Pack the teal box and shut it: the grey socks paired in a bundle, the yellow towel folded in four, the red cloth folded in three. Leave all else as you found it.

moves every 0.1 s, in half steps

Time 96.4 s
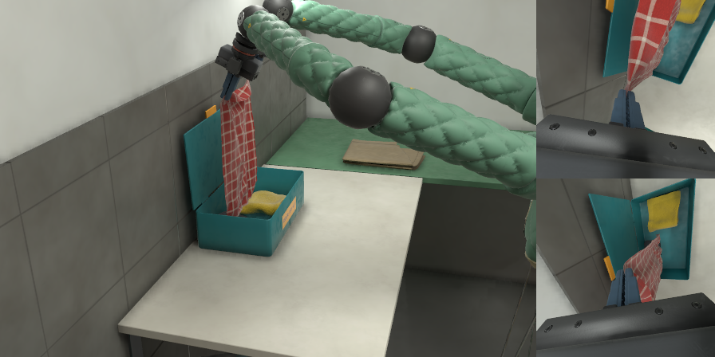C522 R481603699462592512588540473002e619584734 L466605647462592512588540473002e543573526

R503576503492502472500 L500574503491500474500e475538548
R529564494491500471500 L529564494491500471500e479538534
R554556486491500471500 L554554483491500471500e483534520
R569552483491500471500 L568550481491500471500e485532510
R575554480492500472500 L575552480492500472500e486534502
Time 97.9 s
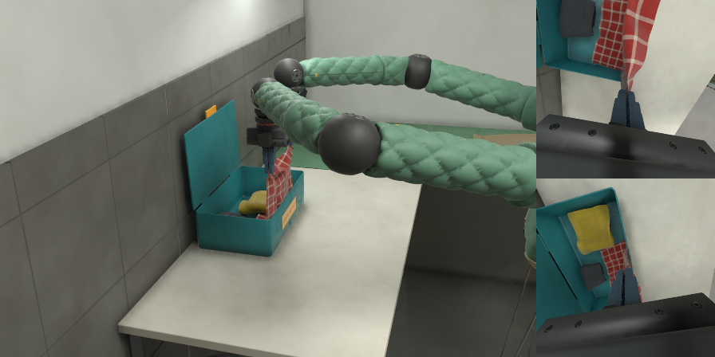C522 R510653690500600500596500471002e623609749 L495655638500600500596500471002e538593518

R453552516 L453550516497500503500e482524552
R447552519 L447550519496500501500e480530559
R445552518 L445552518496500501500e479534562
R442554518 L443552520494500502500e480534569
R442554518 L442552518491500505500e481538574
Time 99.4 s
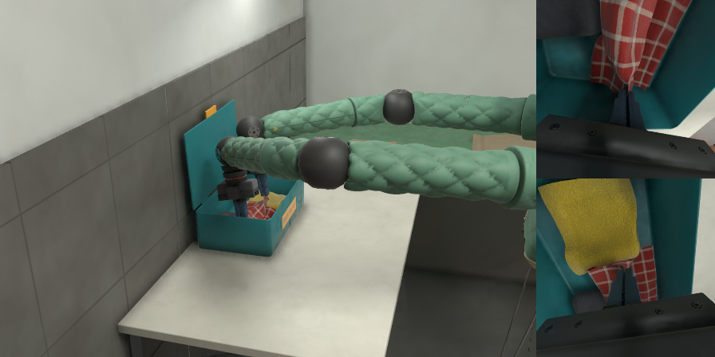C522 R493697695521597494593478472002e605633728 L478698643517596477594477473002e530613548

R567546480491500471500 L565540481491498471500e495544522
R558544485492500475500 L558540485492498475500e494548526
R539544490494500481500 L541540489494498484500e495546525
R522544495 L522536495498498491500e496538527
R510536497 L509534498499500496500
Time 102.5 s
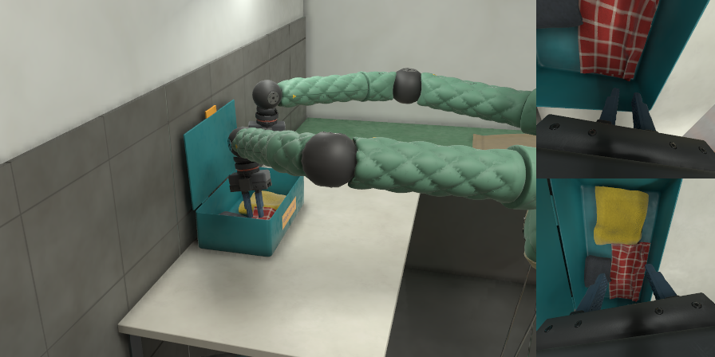C522 R492666693495600502600504505065e613617739 L485688641512598483595484472022e531606536

R483450499506466510511 L502452487509502511509e504488480
R482450500506466510500 L506454479508500509500
R480450501508466512511 L511460472506500508507
R482452500508466512500 L511464464505500506500
R482452500508466509510 L514470461505500503507
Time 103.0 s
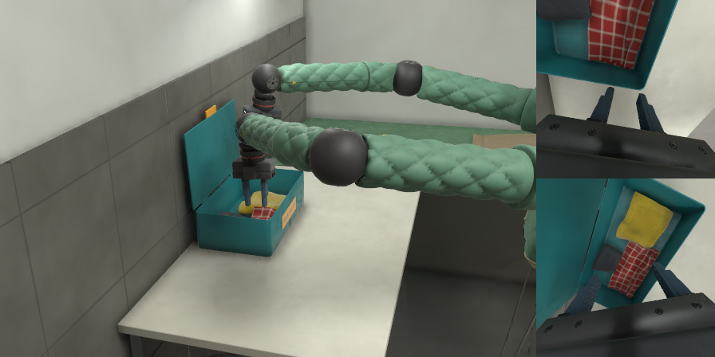C522 R486653692484599505592513538087e613611737 L486677634503599490595494471038e534601523

R479452500511468509500 L516476460
R476450500512468511505 L516478457503500500507
R474450501512468511500 L517478459504500502500
R470450505512468511500 L517478459504500502508e510502465
R464448504512468511500 L517476459503500500500e511498467
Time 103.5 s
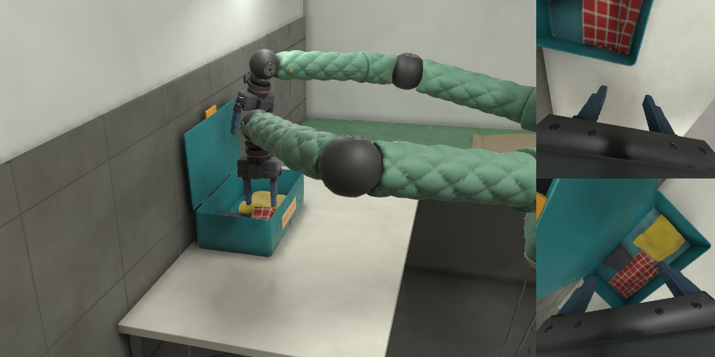C522 R478640693473596509574515565102e611604733 L490672622502600494595497470060e538600509

R461450504513468512500 L517476459503500500507
R459452504516470513500 L516480457504500502500
R456450506516472513503 L516480457504500502506
R454448505516470513500 L516478460503500500500
R457450508518470511500 L515480466503500500505
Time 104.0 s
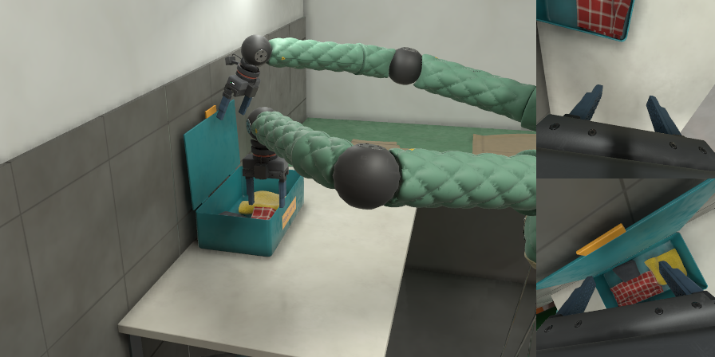C522 R465627694460591512550510586105e608598725 L494666610500600498595499470073e544601495

R460452508518472511500 L515482471503500500500
R460454505518474511500 L513486476503500500500
R468462506515480508500 L510488481
R479472503511486507500 L507490486
R491484502
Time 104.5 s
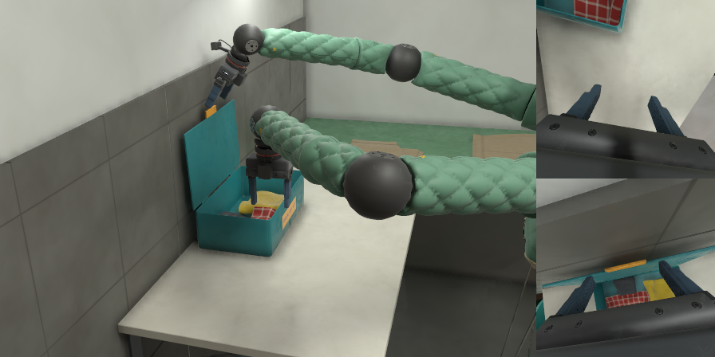C522 R455617695450585515530500595105e604595717 L496663604500600500595500470078e547602488

L503494500500500500503
L504496502
hold
hold
hold
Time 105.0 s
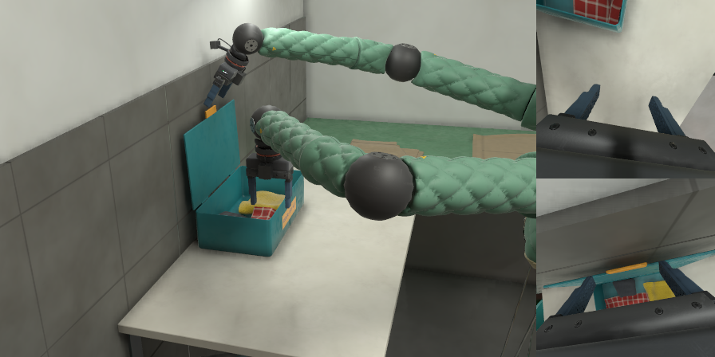C522 R454617695449585515529500596105e604594717 L496663604500600500595500470081e547602487

R497518503
R491540505
R488546508
R487536509501500502485
R494516505
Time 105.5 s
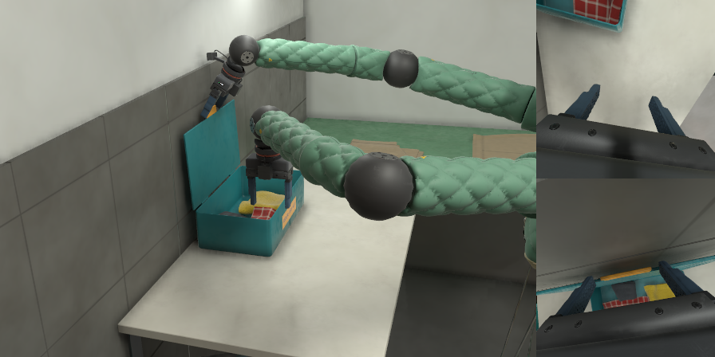C522 R451626696449585516529500596105e602599716 L496664604500600500595500470081e547602488

R504502502500500500471
R510494499
R510494499500500500490
R508494501500500500490
R510494499500500500490
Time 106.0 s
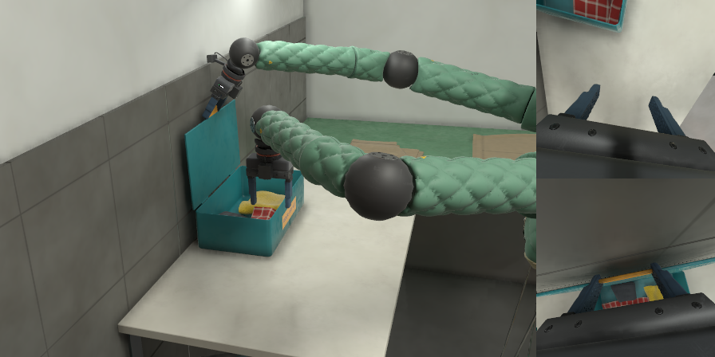C522 R451627696449585516529500596080e603600717 L496663604500600500595500470081e547602487

R530494492497500497500
R554494486498500494500
R577498479497500490500
R594504472495500485500
R599514471494500484500
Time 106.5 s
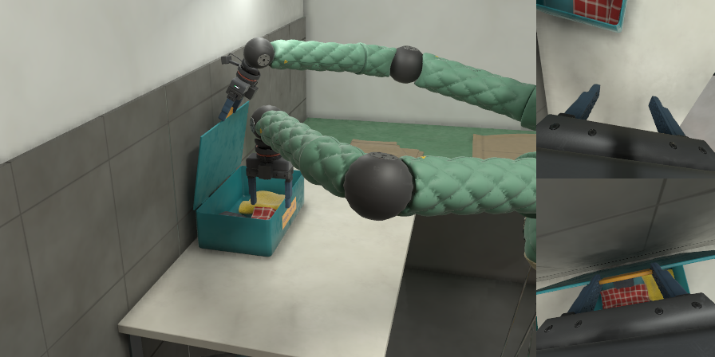C522 R466628692454588515530500596080e610598729 L496663604500600500595500470081e547602487

R599524471494500484500
R596534471494498484500
R593544473494498484500
R587554476493500482500
R581564478494500481500
